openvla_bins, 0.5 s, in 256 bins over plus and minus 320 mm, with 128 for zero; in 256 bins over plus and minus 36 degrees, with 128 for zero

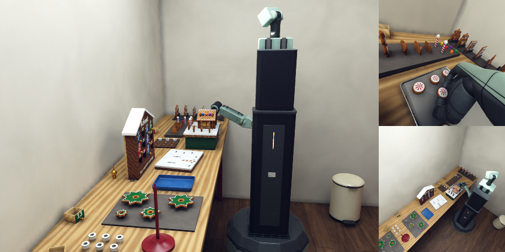R 97 47 2584, -20 96 19, -33 -25 91, 16, tips 23 31 128, 23 79 130, 8 53 81, -13 49 73. Base. Camera 1611, -2 -96 -28

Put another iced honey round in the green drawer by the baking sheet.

128 124 127 128 128 128 30 128 128 128 128 128 128 128 128 128 128 128 127 128 128 128
